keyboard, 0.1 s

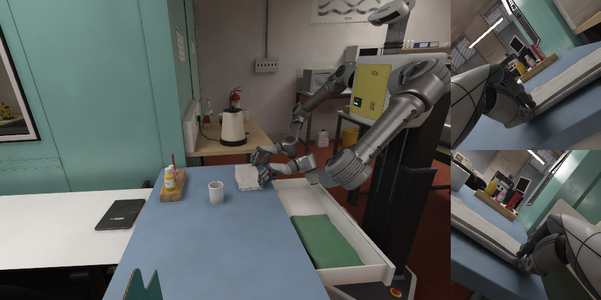R 147 556 1185, -57 82 -2, -82 -57 -4, 0, tips 17 42 135, 25 58 137, 6 57 136, -11 52 132. L 157 556 967, -57 82 -3, 82 57 4, 0, tips 17 -42 134, 26 -58 137, 7 -59 137, -11 -52 132. Base. Camera 1381, -2 36 93, 100 4 0

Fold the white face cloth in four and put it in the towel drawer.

R> thumb 0 -2 0 index 0 1 1 middle 0 1 0 L> x1 thumb 0 2 1 index 0 -1 1
